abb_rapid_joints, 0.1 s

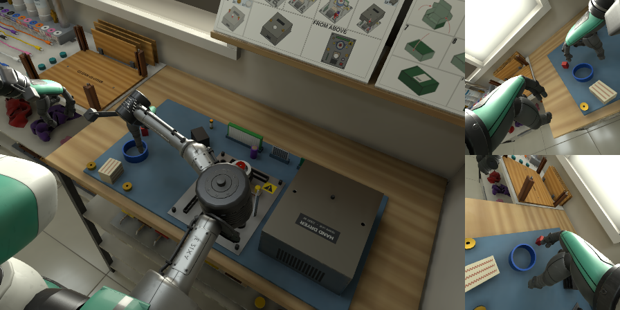R joints 111 14 -97 81 76 -58 42, 598 87 92, 0 -1 -100, 86 52 0, 85, tips 15 -3 125, 24 97 126, 6 97 126, -10 40 66, -22 39 60. L joints 145 74 -119 117 86 -65 35, 518 268 170, 0 0 -100, -99 16 0, 34, tips 15 -22 124, 24 -71 125, 6 -72 126, -10 -40 66, -22 -39 59. Torso joints 185. Base. Camera 20 -381 811, 63 20 -75, 34 -94 4
T_ROB_R: MoveAbsJ [111.0,14.3,-97.2,80.8,75.9,-57.6,42.0], vmax, fine, tool0;
T_ROB_R: g_MoveTo 84.6;
T_ROB_R: Set_thumb [14.9,-3.1,125.0];
T_ROB_R: Set_index [24.0,96.5,125.7];
T_ROB_R: Set_middle [6.4,96.6,125.5];
T_ROB_R: Set_ring [-9.7,40.4,65.7];
T_ROB_R: Set_little [-21.6,39.0,59.6];
T_ROB_L: MoveAbsJ [144.9,73.5,-119.0,116.9,86.0,-65.2,35.2], vmax, fine, tool0;
T_ROB_L: g_MoveTo 34.3;
T_ROB_L: Set_thumb [15.0,-22.0,124.0];
T_ROB_L: Set_index [24.0,-70.9,125.2];
T_ROB_L: Set_middle [6.4,-71.6,125.6];
T_ROB_L: Set_ring [-9.8,-40.2,65.9];
T_ROB_L: Set_little [-21.7,-38.7,59.4];
Set_torso [184.8];
Set_base [0.0,0.0,0.0];

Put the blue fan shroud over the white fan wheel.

T_ROB_R: MoveAbsJ [107.9,11.7,-97.9,77.9,76.9,-53.3,35.4], vmax, fine, tool0;
T_ROB_R: g_MoveTo 87.5;
T_ROB_R: Set_thumb [15.0,-4.6,124.9];
T_ROB_R: Set_index [23.9,97.8,125.6];
T_ROB_R: Set_middle [6.3,98.4,125.4];
T_ROB_R: Set_ring [-9.7,40.5,65.5];
T_ROB_R: Set_little [-21.4,39.0,59.7];
T_ROB_L: MoveAbsJ [144.7,73.6,-119.2,116.9,85.9,-65.1,35.3], vmax, fine, tool0;
T_ROB_L: Set_thumb [15.2,-21.6,124.5];
T_ROB_L: Set_middle [6.4,-71.7,125.6];
T_ROB_L: Set_ring [-9.9,-40.2,65.2];
T_ROB_L: Set_little [-21.5,-38.7,59.5];
Set_torso [186.3];
